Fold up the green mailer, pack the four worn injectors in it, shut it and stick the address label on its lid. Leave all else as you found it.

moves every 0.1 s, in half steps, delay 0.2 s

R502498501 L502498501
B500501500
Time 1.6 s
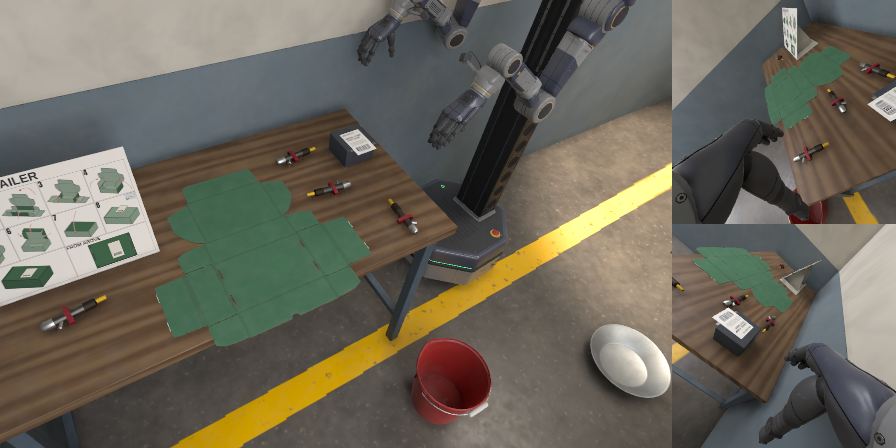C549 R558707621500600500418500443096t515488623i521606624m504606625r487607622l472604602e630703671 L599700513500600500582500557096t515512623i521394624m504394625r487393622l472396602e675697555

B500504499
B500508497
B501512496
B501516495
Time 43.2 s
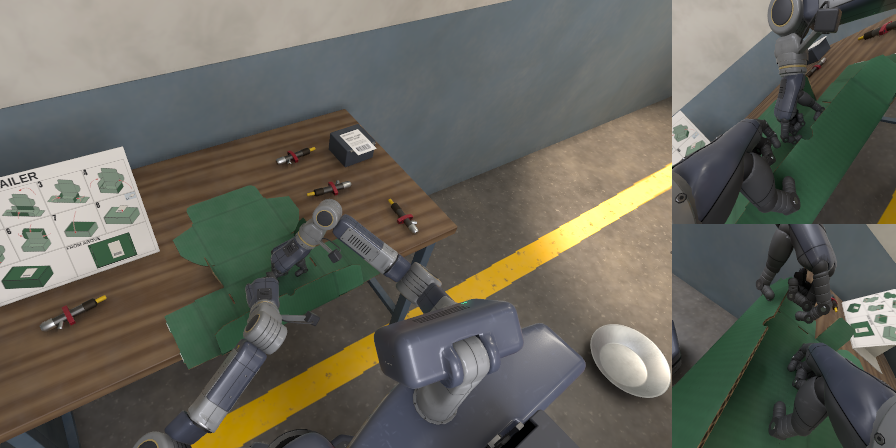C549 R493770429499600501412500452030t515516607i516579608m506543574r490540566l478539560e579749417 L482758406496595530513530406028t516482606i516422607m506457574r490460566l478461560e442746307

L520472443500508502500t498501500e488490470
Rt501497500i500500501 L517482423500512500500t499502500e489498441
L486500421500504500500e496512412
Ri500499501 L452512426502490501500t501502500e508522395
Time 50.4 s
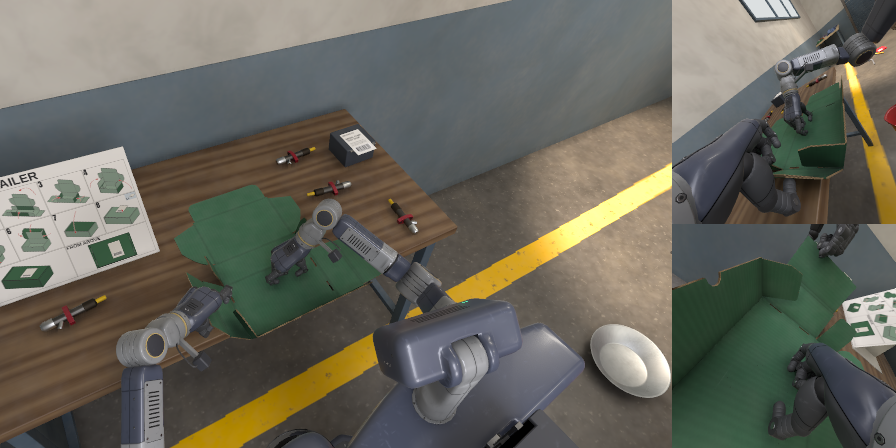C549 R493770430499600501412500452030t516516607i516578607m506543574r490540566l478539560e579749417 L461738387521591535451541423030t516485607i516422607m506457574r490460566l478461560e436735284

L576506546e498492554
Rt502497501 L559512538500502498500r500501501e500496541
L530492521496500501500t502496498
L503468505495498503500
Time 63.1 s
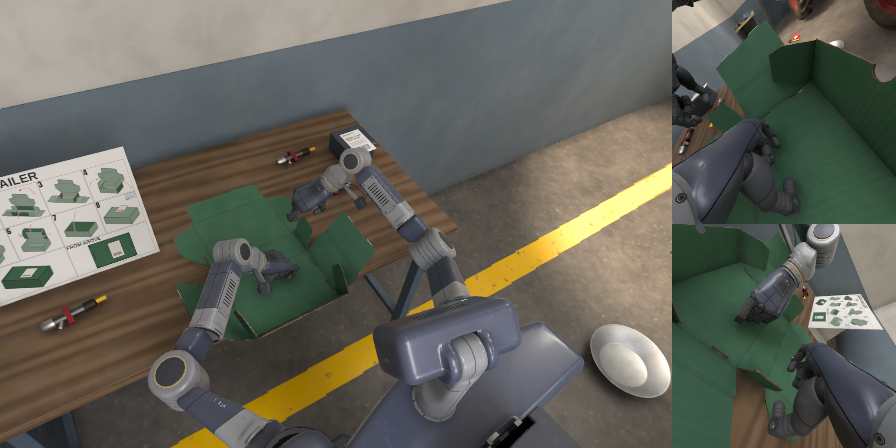C549 R502747468486597522413499451029t516517607i516578607m506543574r490540566l478539560e584727427 L487770425500600500420500440030t516484607i516422608m506457574r490460567l478461560e447723337

L500524498i500501500
hold
hold
hold
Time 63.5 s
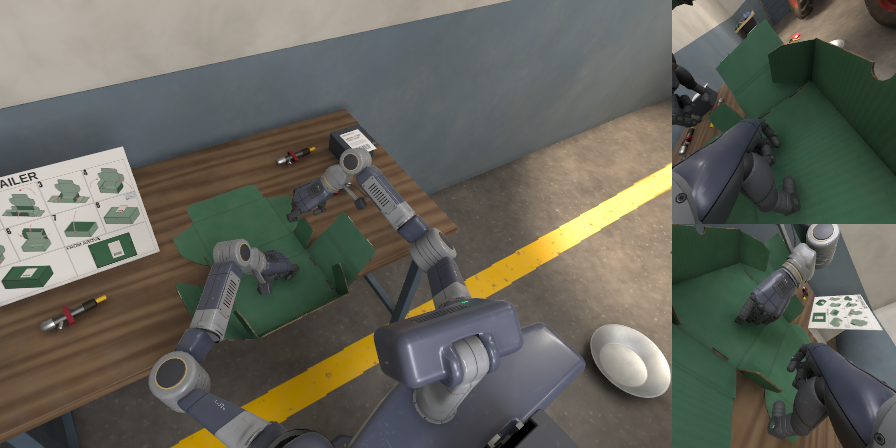C549 R502748468486597522413499451029t516517607i516578607m506543574r490540566l478539560e584727427 L487770425499600500420500440030t516484607i516422607m506457574r490460567l478461560e448723337

L501524498t499501500i500501501
R500500502
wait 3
Re505490503
Re512478507
Re517472508 Lt499501500
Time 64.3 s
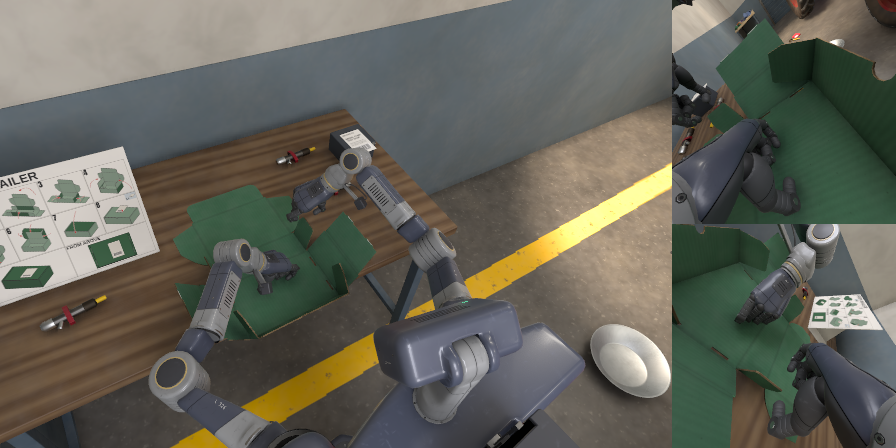C549 R502747468486597522413498451029t516517607i516578607m506543574r490540566l478539560e584726428 L487770425500600500420500440030t516484607i516422607m506457574r490460567l478461560e448723337

R500500502e516472506
Re516472504
hold
hold
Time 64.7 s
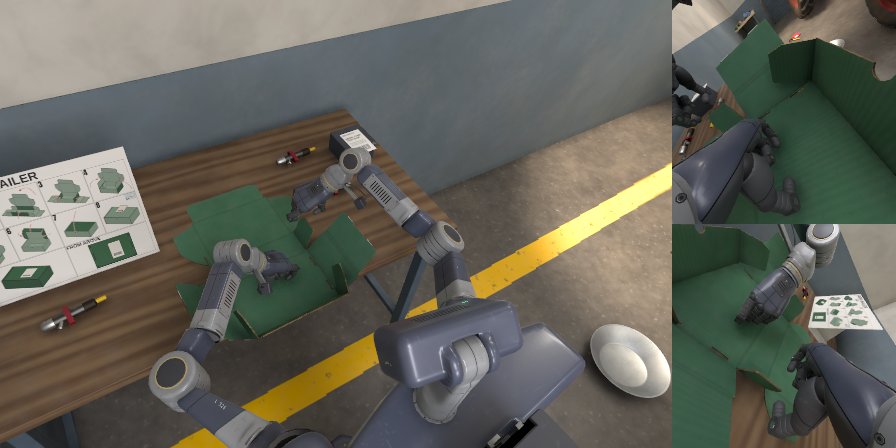C549 R502747468486597522413499451029t516517607i516578607m506543574r490540566l478539560e588720429 L487770425500600500420500440030t516484607i516422607m506457574r490460567l478461560e448723337

Li500500501
hold
Lt498501501
Rt500502500i500498500 Li500500502
R498508500495500497500t501511499i501489500
R497518503490498492500t501512500i501488501
R495528503485498489500t500504499i500497499 Lt498500500
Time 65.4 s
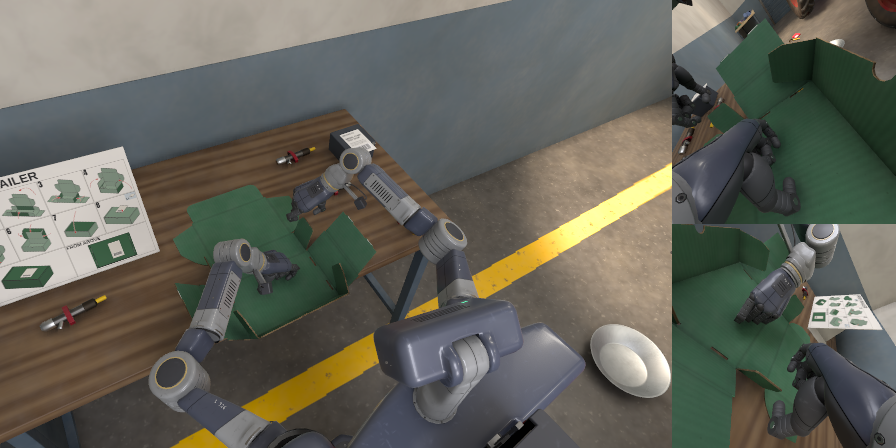C549 R502748468486597521413498451028t516517607i516577607m506543574r490540566l478539560e587719429 L487770425500600500420500440030t516484607i516422607m506457574r490460567l478461560e448723337

R493534504480498487500t499495500i500499500
R493532504481498489500t500502500i500498500
R494524501485500489500t500501499i501492498m500500499r500500499l500500499
R498514499492500494500t500499500i500499500m500500501r500500501l501500500 Li500499501
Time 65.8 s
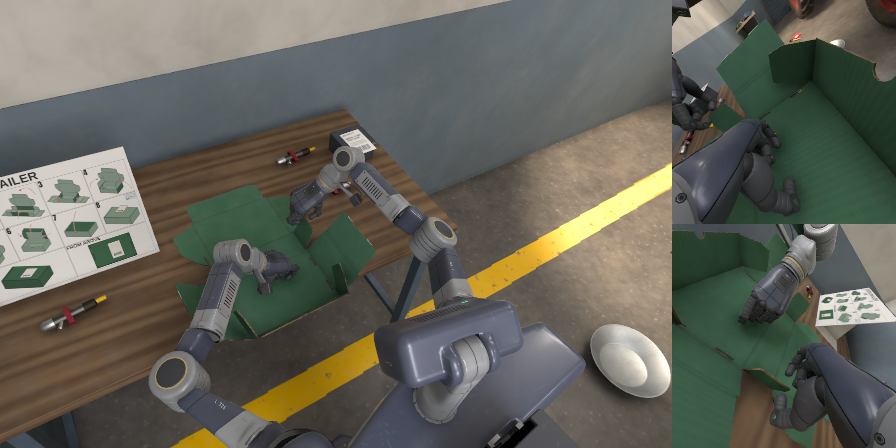C549 R501754469494600508414499449019t516523606i517569607m506543574r490540566l478539560e576717428 L487770425500600500420500440030t516484607i516423608m506457574r490460567l478461560e448723337

Rt501503500i500499500m500500501r500500501
Rt501507498i501494498m500500499r500500499l500500499
Rt500501500i500500501m500501500r500500499l500501500
Rt500502499i500498499
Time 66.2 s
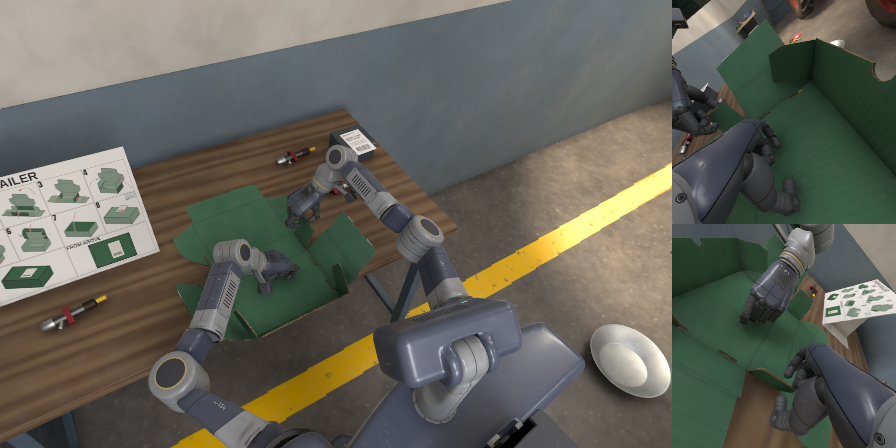C549 R501757468498600503414500449014t517526606i517566607m506543574r490540567l479539559e573716428 L487770425500600500420500440030t516484607i516422608m506457574r490460567l478461560e448723337

Rt500499501i499504501m500500501r500500501l500500501
hold
hold
R500502500 Li500499501
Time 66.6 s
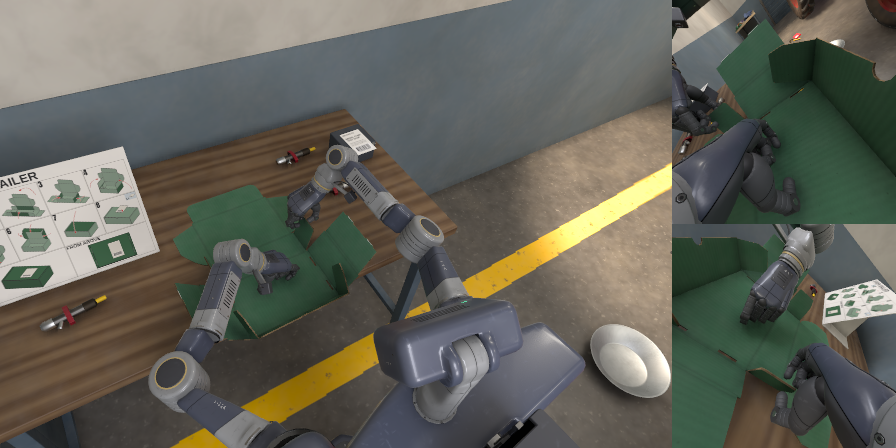C549 R501757469498600503414500449011t517529606i518564607m506544574r490540566l479539559e573716428 L487770425500600500420500440030t516484607i516422607m506457574r490460567l478461560e447723337

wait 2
Rt500502500i500498500
Rt500505500i500496500
hold
Ri500495500
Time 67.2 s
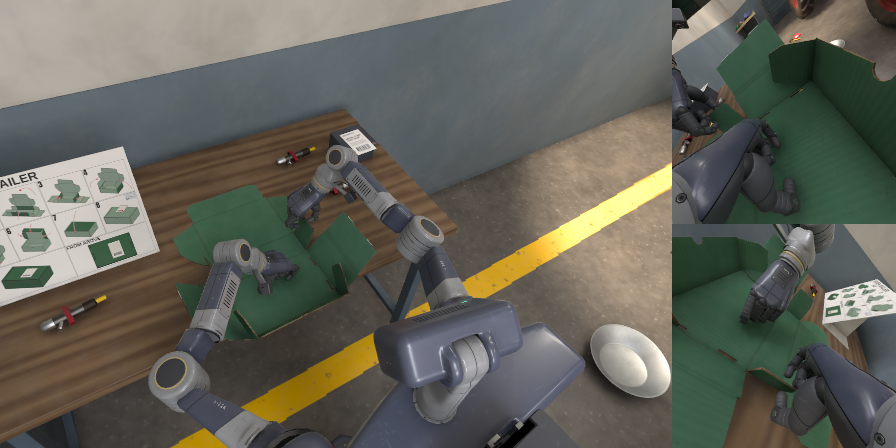C549 R501757469498600503414500449010t517529606i518565607m506543574r490540566l478539560e573716428 L487770425500600500420500440030t516484607i516422607m506457574r490460567l478461560e448723337

Ri500495500
Rt500501500 Lt498500501
Rt500502500i500495500
Rt500502500i500495500
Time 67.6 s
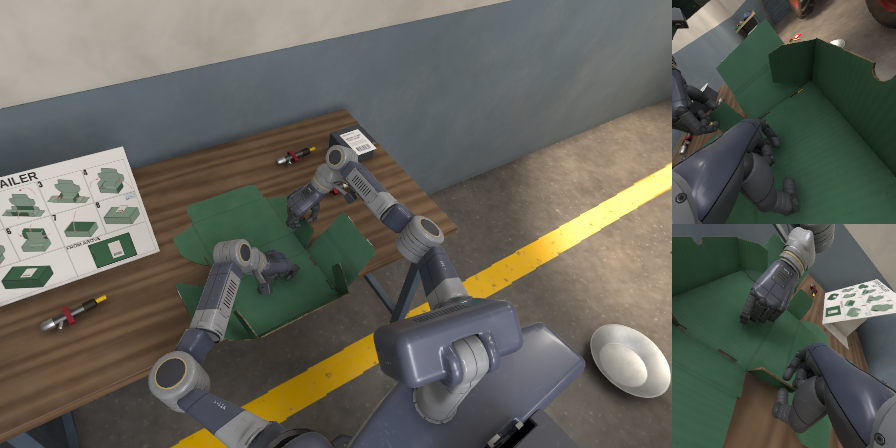C549 R501757469498600503414500449003t517534606i518560608m506543574r490540566l478539560e573716428 L487770425500600500420500440030t516484607i516422607m506457574r490460567l478461560e448723337

Rt500503500
Rt500503500i500495500
Rt500503500i500496500
Rt500500499i500499499r500500499
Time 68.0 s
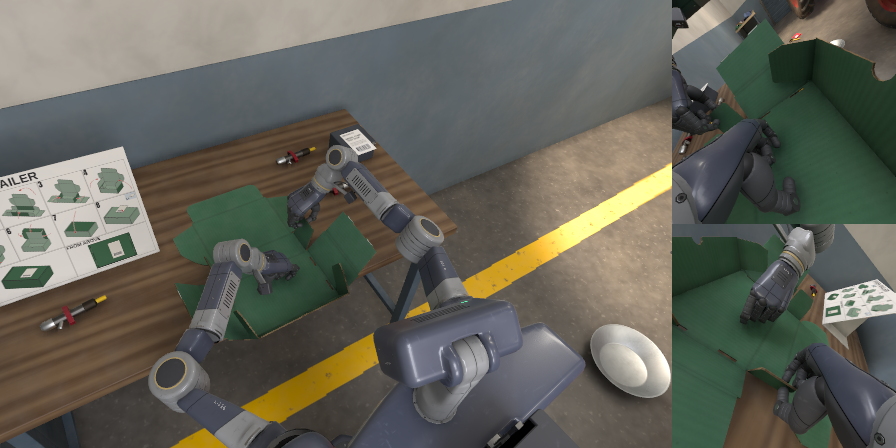C549 R501757469498600503414500449000t517536606i519555608m506543574r490540566l478539560e573716428 L487770425500600500420500440030t516484607i516422607m506457574r490460567l478461560e447723337

Rt501503497i501497497m500500498r500500498l501500498
Rt501506496i501494495m500500497r500500497
R502500500m500500497r500500497l501500497 Li500499502
R503492487t501507497i502493497m500500497r500500497
R507484471502500501500m500500497r500500497l501500497
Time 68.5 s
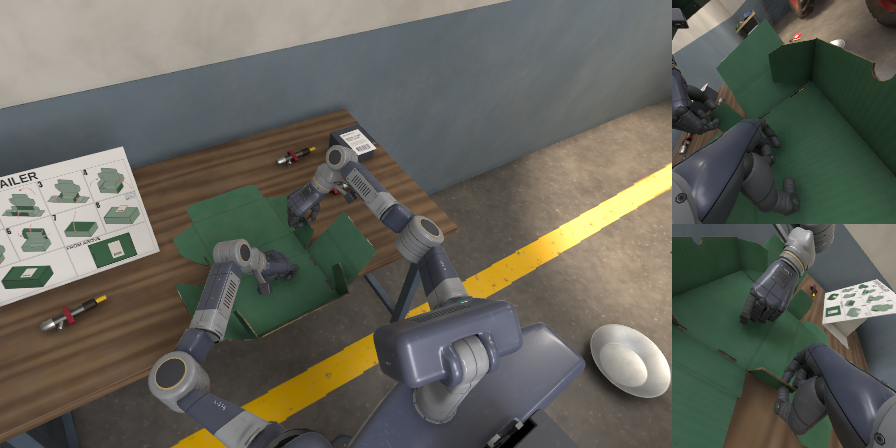C549 R501757468498600503414500449000t517537606i519553607m506543572r490540564l479539558e573716428 L487770425500600500420500440030t516484607i516422607m506457574r490460567l478461560e447723337

R511482462505500503500m500500497r500500497e552514509
R512486458505500503500t502508496i500495497m500500497r500500497l500500498 Lt497501501
R511492456505500505500m500500497r500500497l500500498
R511498456505500505500m500500497l500500498
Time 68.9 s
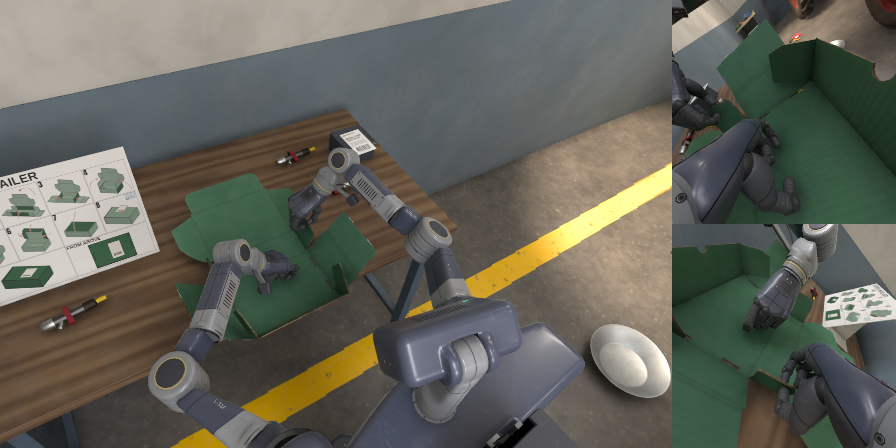C549 R502753463496600506414500449000t516536606i521551607m506545569r490540561l479539555e583719429 L487770425500600500420500440030t516484607i516422608m506457574r490460567l478461560e447723337

R513502455512500507500i499497498m500500497r500501498l500501498
R515506455520500513500m500500497
R519512460525500516500l500501499e572540483
R520514464527500518500m500500498r499501499l500501499e571538480
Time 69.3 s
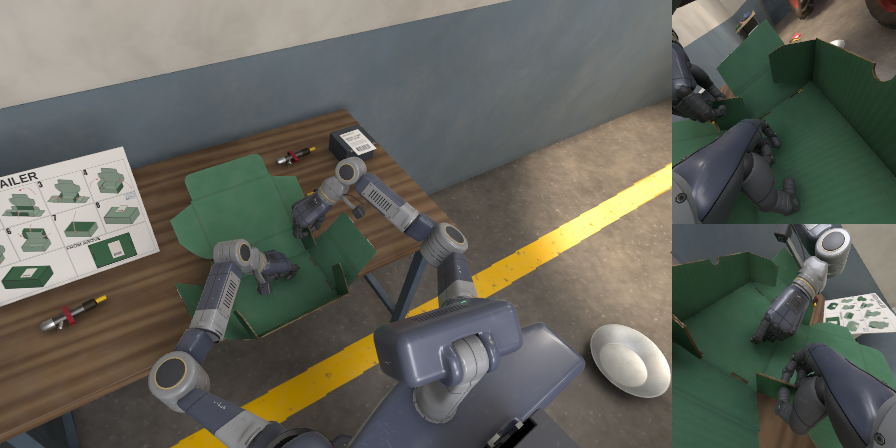C549 R504752454491598515414500450000t516536606i520551606m506546566r491540558l479540552e595726428 L487770425500600500420500440030t516484607i516422608m506457574r490460567l478461560e447723337

R520518466530498519500m500499498
R521520468530498519500t503508496i501494497r499501499l500501499 Lt497500500
R518520473525500518500
R512518476520500515500
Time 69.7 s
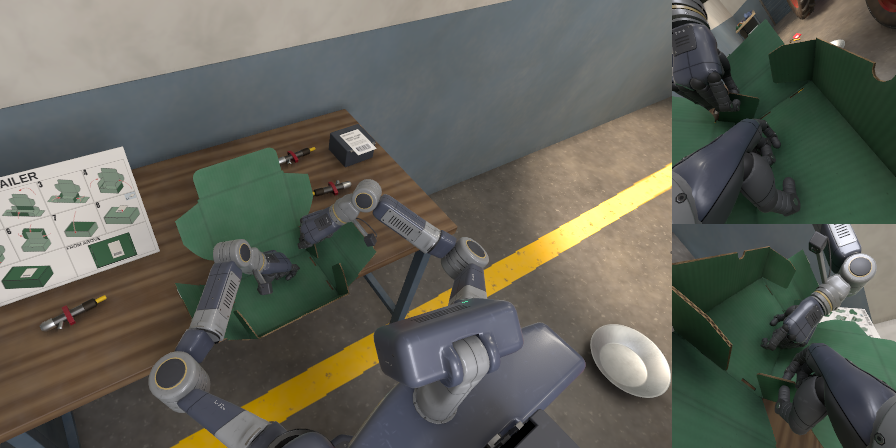C549 R508754448478591536414499449000t517537605i519552607m506545563r490541557l478541551e610735422 L487770425500600500420500440030t516484607i516422608m506457574r490460567l478461560e448723337

R507512486513500509500r500502499
R502506493 Li500498501
hold
hold
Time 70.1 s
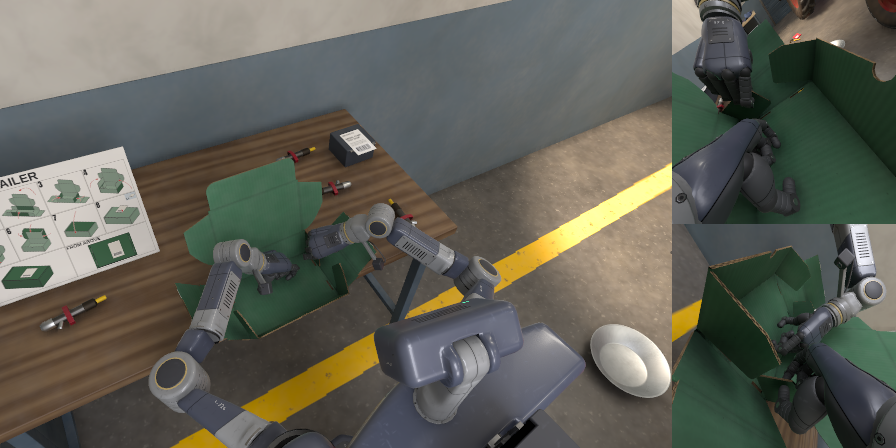C549 R510756444469583547414497449000t517538606i519552608m506545562r490542556l478541551e615741417 L487770425500600500420500440030t516484607i516422608m506457574r490460567l478461560e447723337

L500496498
L500464498
L502424500t501500500e495456503
L501400496t502500500i500501499
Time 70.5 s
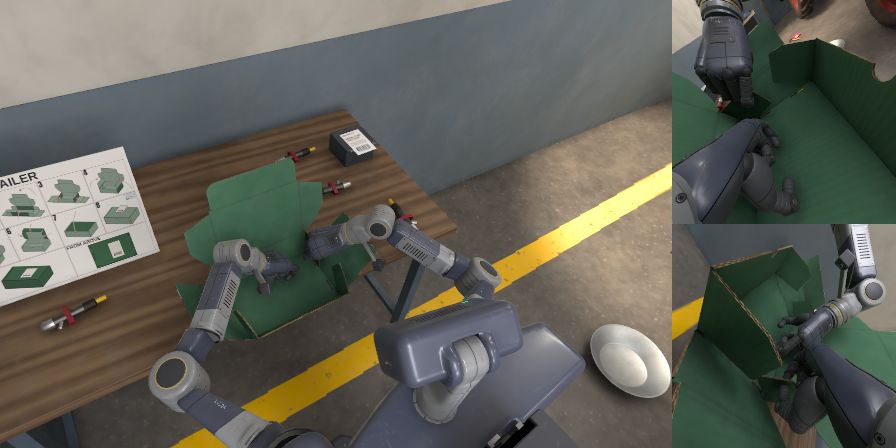C549 R510757444469583547414497449000t517538605i519552607m506545562r490543556l478541551e616741417 L487769425500600499420499440030t514484607i516421608m506457574r490460567l478461560e447722337

L493396489502500500500
L484400479501498498500t501500500
L465416461505494495500t501500500i500501500e472468462
L451432445506492492500e460482442
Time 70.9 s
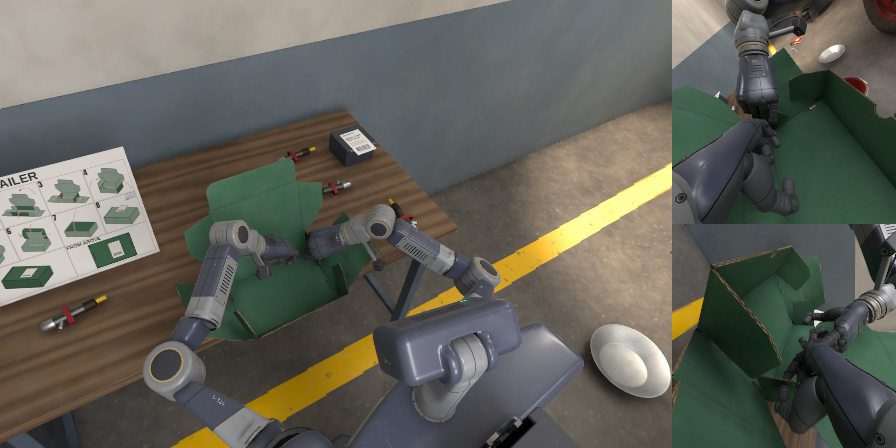C549 R510756444469583547414497449000t517538605i519552607m506545562r490543556l478541551e616741418 L486747424500600501420501440030t515484607i516421608m506457574r490460567l478461560e445711336

L439448433508492490500e456498427
L436458428508490490500e460504417
L434462428508490490500
L434464428508490490500
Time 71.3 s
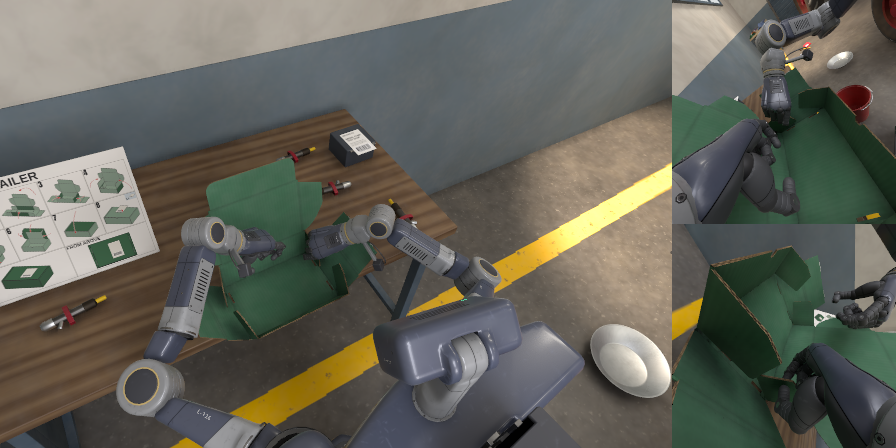C549 R510756444469583547414497449000t517538605i519552607m506545562r490543556l478541551e616741417 L475733411506600506424509435030t516484607i516422608m506457574r490460567l478461560e436709319

L432468429508490490500e480512423
Re500496502 L428474430508488492500
L424484431506488492500
L421496434506488492500
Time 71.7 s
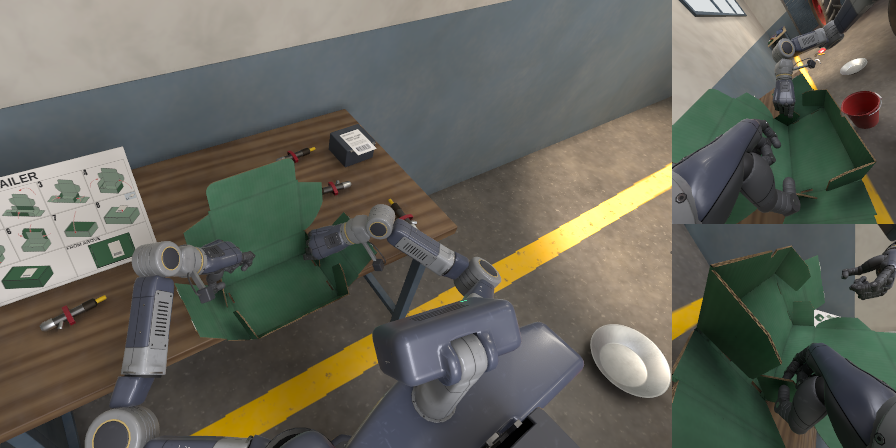C549 R510756444469583547414497449000t517538605i519552607m506545562r490543556l478541551e616741418 L460726396513598514431519430030t516484607i516422608m506457574r490460567l478461560e431712300

L418506437508488492500
L419510440507486494500e504526445
L431512450505488495500e505516455
L446510460505492497500e505514470
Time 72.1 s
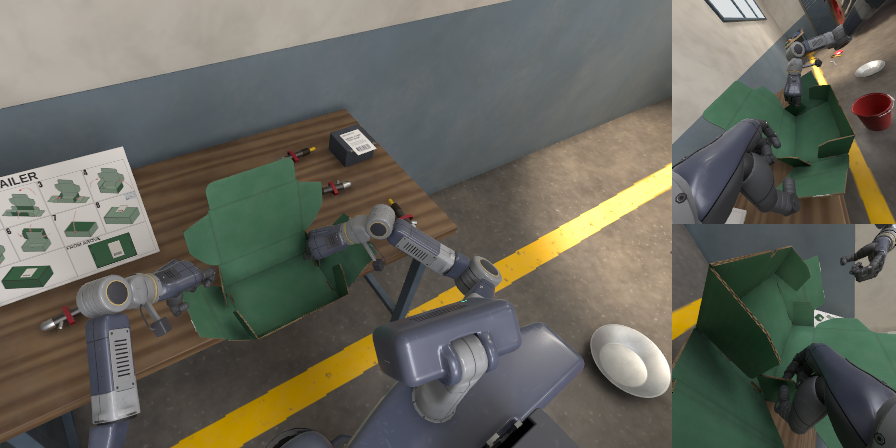C549 R510756444469583547414497449000t517538605i519552607m506545562r490543556l478541551e616740418 L442725382517596521439527425030t516484607i516422608m506457574r490460567l478461560e432719286

L469504477e503508487
L492500494500498500500e501500496
hold
hold
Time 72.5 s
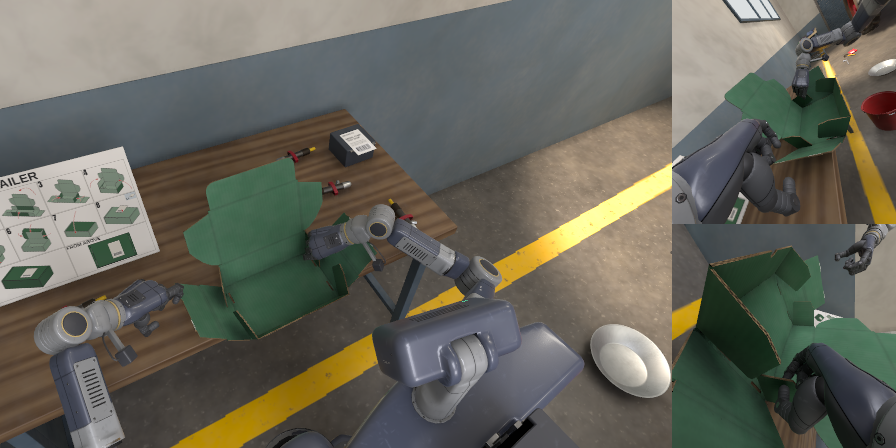C549 R510756444469583547414497449000t517538605i519552607m506545562r490543556l478541551e616740418 L432727375518595525444531423030t516484607i516422608m506457574r490460567l478461560e432720281

hold
L502500500
Lt500500501i500499502m500500501
Lt501504508i500493510m499499511r500501504l501500501
Lt503513514i502483516m498488532r499498525l501502514
Lt498522515i503478514m498459547r497473550l499490538
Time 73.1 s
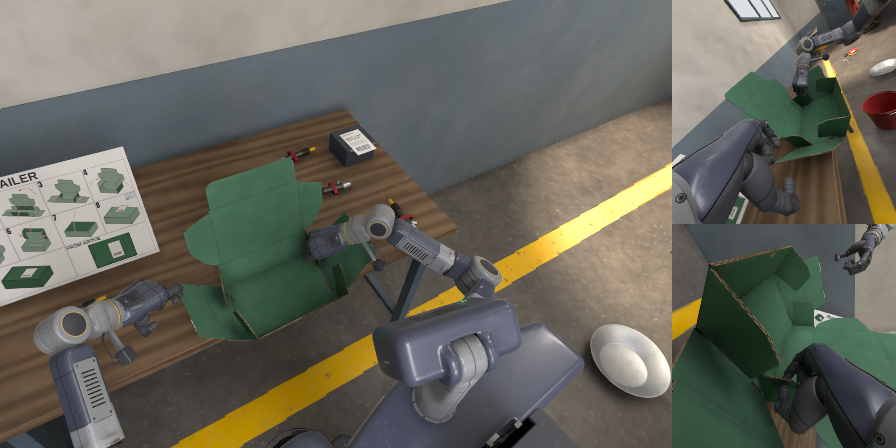C549 R510756444469583547414497449000t517538605i519552607m506545562r490543556l478541551e616741418 L432727375518595525444531423030t516484608i516421609m506457575r490460567l478461560e432720281

Lt498522509i504484507m499446539r497444550l494458547
Lt499514502i504493501m500454518r499443530l492438530
Lt500506499i503496499m500472503r500461507l494448507
Lt500503499m500487499r500482498l499474495
